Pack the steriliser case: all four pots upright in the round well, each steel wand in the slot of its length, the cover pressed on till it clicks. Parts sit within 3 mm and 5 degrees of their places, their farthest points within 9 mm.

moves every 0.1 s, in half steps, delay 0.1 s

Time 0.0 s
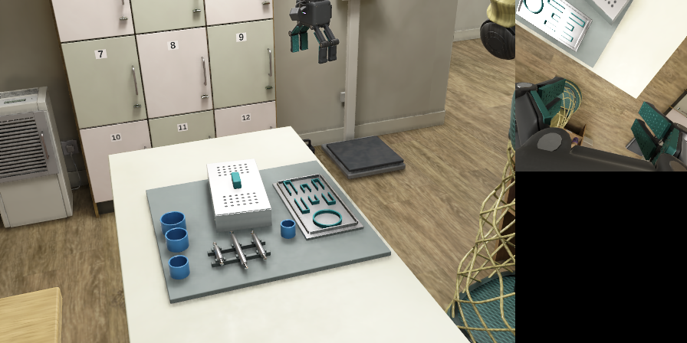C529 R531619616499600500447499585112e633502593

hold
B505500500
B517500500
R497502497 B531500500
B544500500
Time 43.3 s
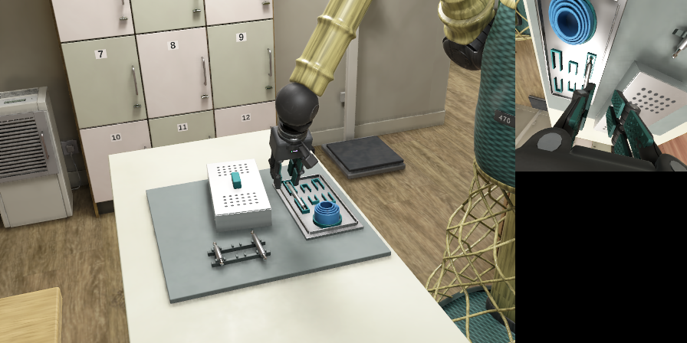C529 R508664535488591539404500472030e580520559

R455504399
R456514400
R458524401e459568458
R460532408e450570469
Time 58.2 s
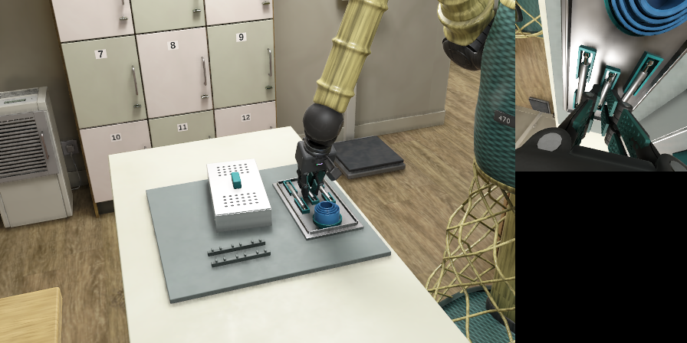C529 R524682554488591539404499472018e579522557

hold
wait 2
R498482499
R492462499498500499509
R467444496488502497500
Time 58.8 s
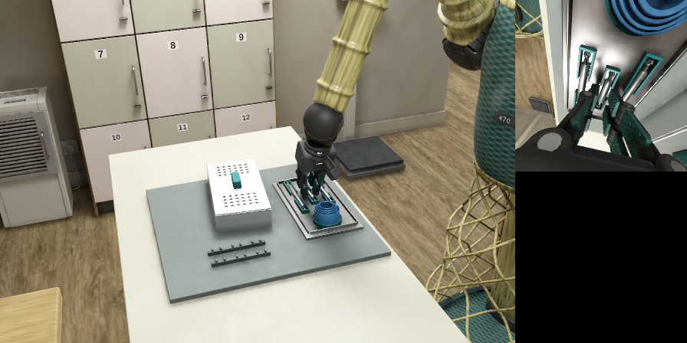C529 R524681554488591539404500472018e579521558

R441440496481506494516
R417446496476508494500
R406454496475508493508
R403462492475508493500
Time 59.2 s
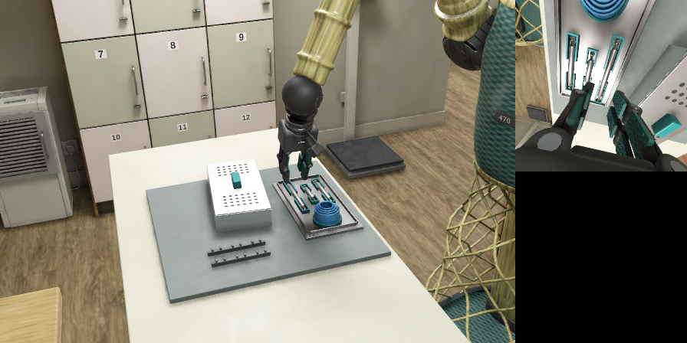C529 R512669553492596528403499475035e572515577

R399466491474508495500
R398476493474506495500
R403486492476506496500
R431504494482506496500
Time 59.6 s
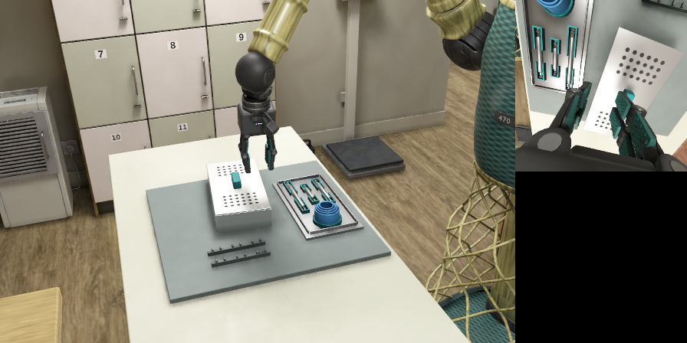C529 R491661551498600509402500480043e556518600

R459518495490504498503
R485518495496500500500
R497508497
R503504499
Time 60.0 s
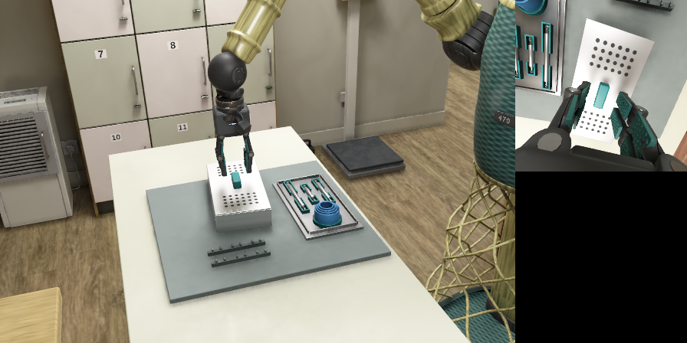C529 R480664550501600500401501483046e547525608

hold
hold
hold
hold
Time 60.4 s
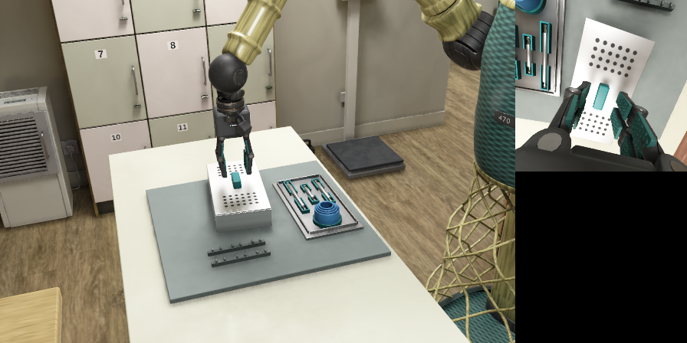C529 R480664550500600500402500483046e547525608

hold
hold
R505480498
R514462493500500500497
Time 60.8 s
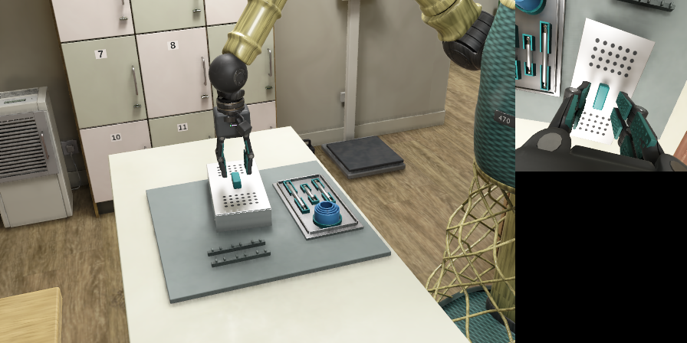C529 R480664550500600500402500483046e547525608

R542458479
R573468464
R593482453
R596492450500500500497
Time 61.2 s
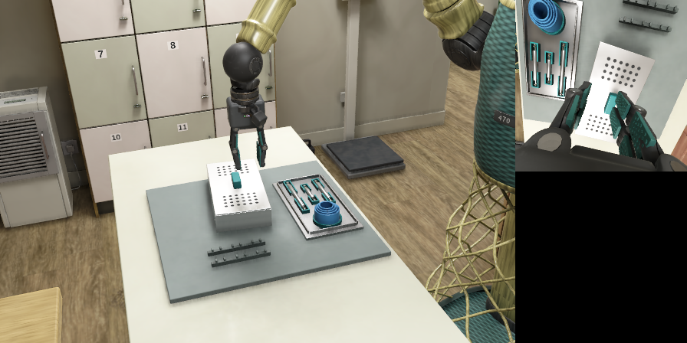C529 R491656545500600500402500483043e554519607

R598504451
R598512451
R599516449
R596522450
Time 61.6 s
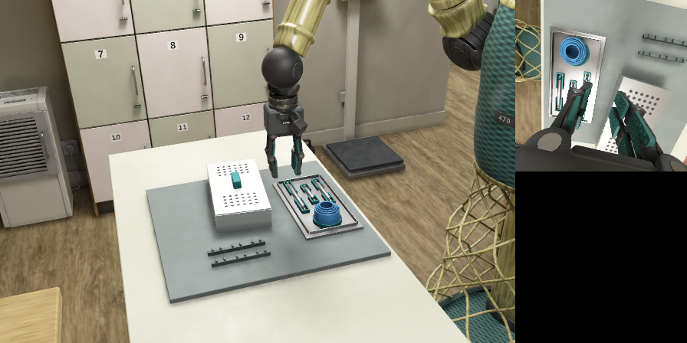C529 R512658534500600500401500483040e564513598

R592532455
R581540459499500497497
R556544472
R531542485
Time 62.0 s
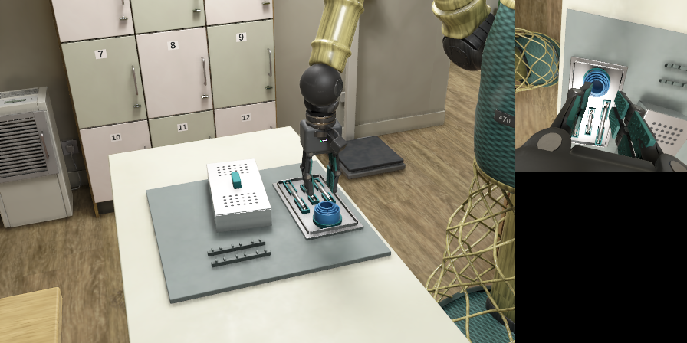C529 R531665525500600500402500483037e572511586

R511528496500500500500
R503514499
hold
hold
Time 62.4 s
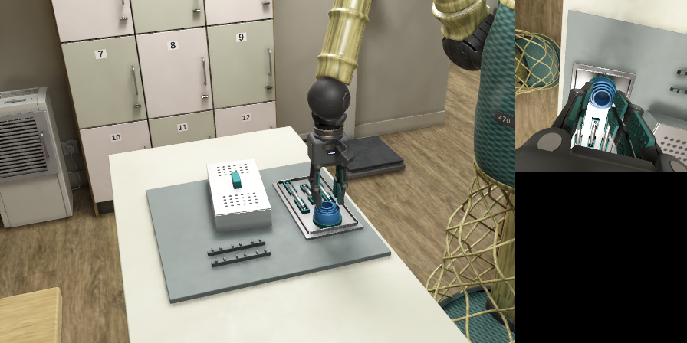C529 R533671524500600500401500483037e571514581

hold
R499502502
R497506501
R497510503
R499510502
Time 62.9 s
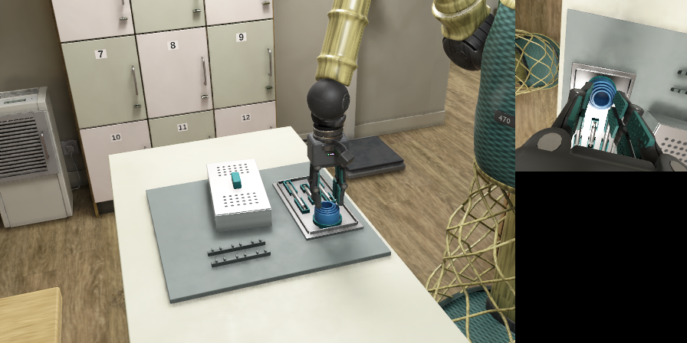C529 R533672524500600500401500483037e571514580

R500508500
R501506498
R500506500
R502506501
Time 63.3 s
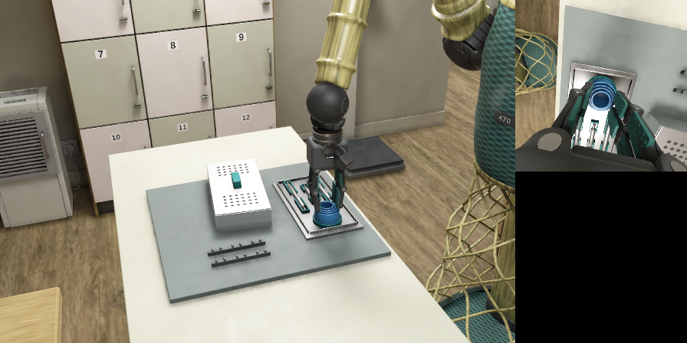C529 R532673524500600500401500483037e570515579

R502506501
R500506500
R500506500
R500500500
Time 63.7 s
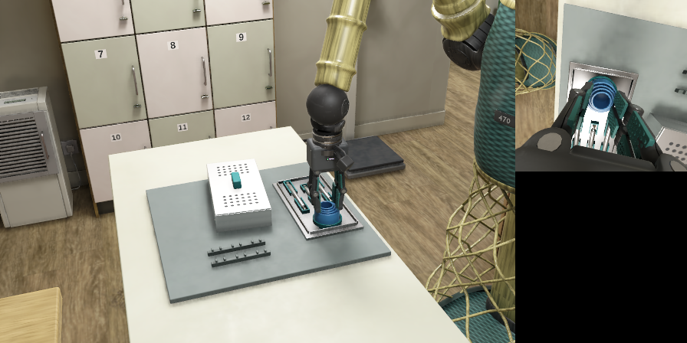C529 R532674524500600500401500483037e569516579

hold
hold
hold
hold
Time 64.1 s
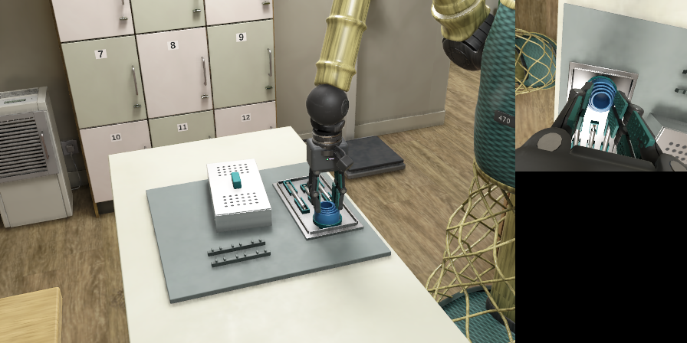C529 R532674524500600500401500483037e569516579

hold
R503498499500500500492
hold
hold
R501500498
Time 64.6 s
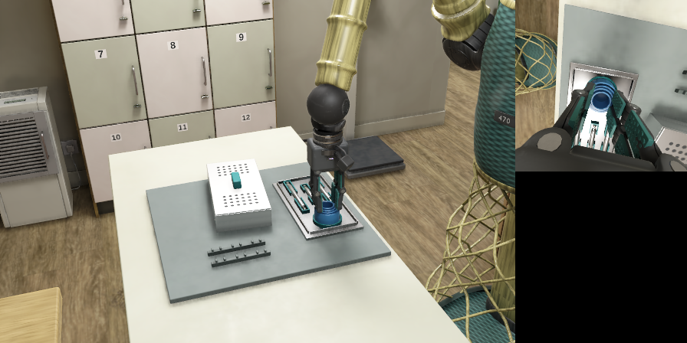C529 R533674524500600500401500483032e569516579

hold
R500500500500500500497
hold
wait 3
R503498499500500500506
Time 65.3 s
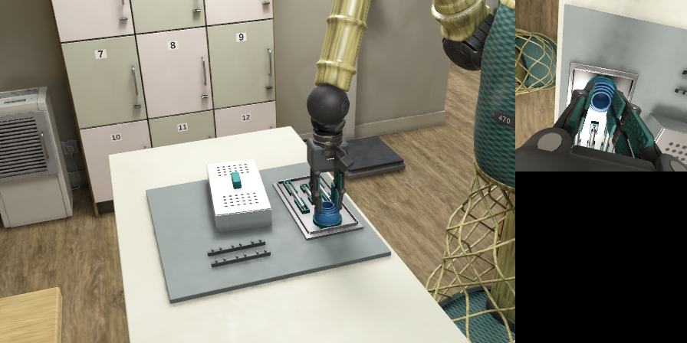C529 R533674524500600500401500483031e569516579

hold
R500500500
hold
hold
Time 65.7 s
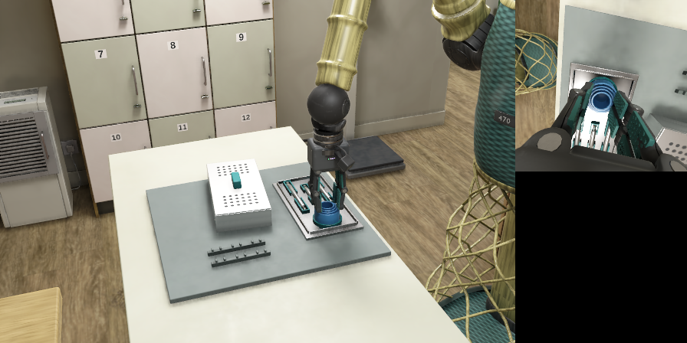C529 R533674524500600500401500483038e569516579

hold
R502482501
R500466500
R489454506
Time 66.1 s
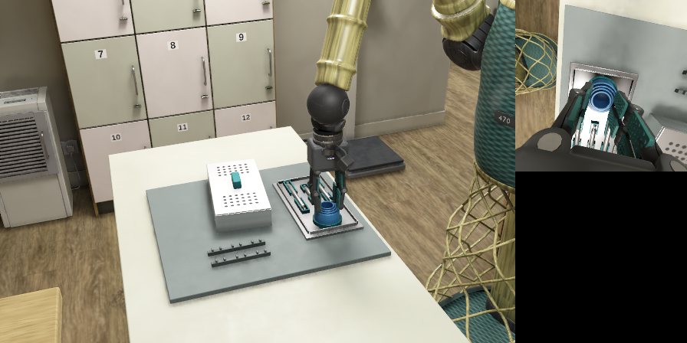C529 R533673524500600500401500483038e570515580

R475450513500500500503
R449454526
R427460536
R414468543
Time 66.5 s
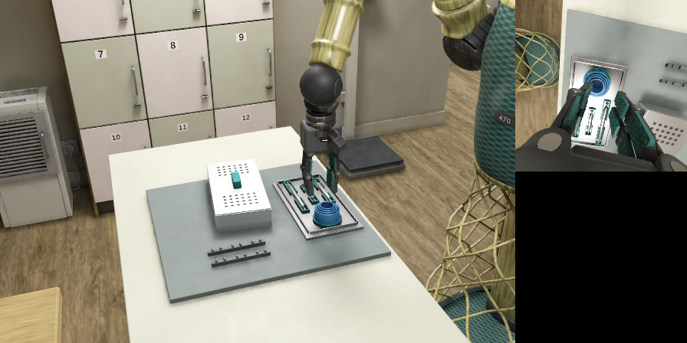C529 R527663527500600500401500483041e571511588

R410476546500500500504
R410484546
R408490545
R408494545
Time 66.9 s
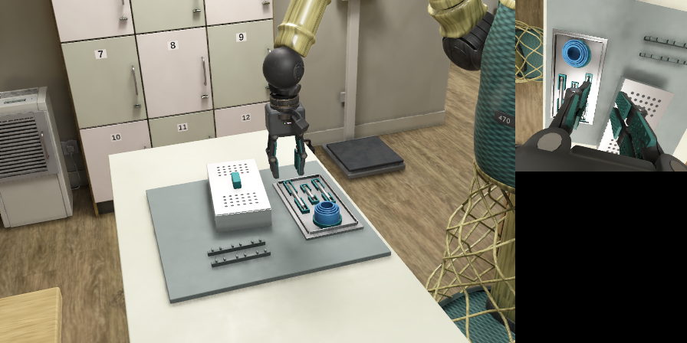C529 R508657537501600500402501483044e563513600

R407500547
R413510545
R421520540
R447532527
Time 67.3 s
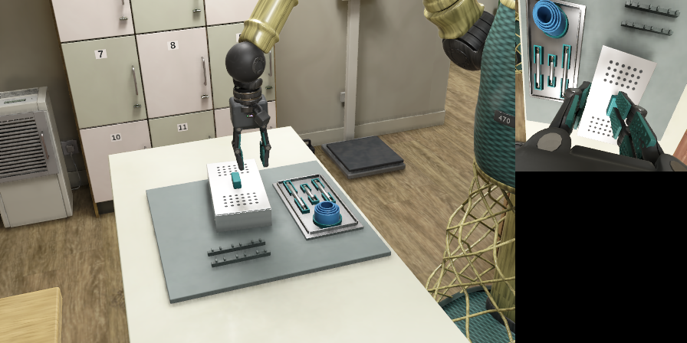C529 R488657547501600500402501483045e553519608

R472534514
R491524505
R498510499
hold
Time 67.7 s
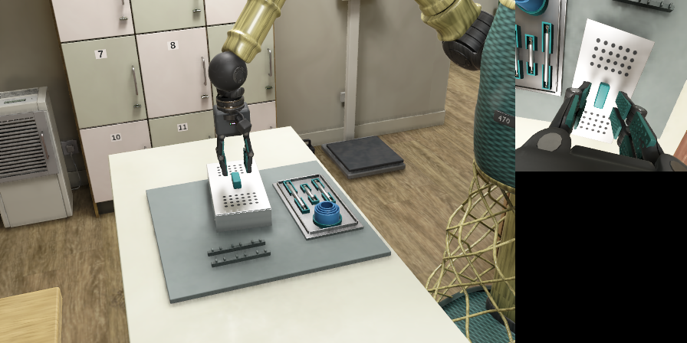C529 R480664551501600500402501483045e547525609

R503502499
hold
hold
hold
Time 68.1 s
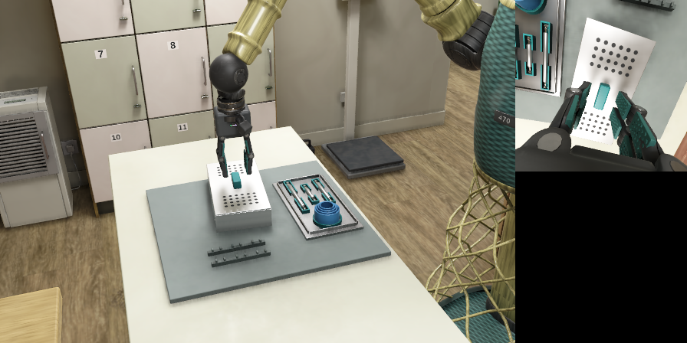C529 R480664551500600500402500483045e547525609

hold
R497512501500502500500
R497524503500502500490
R497532503
R499530502502500501486
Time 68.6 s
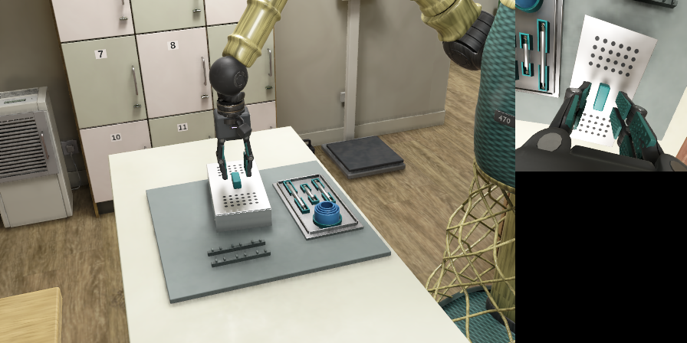C529 R480667551500600500401500484044e546526608

R503526499
R503518497
R501510498
hold
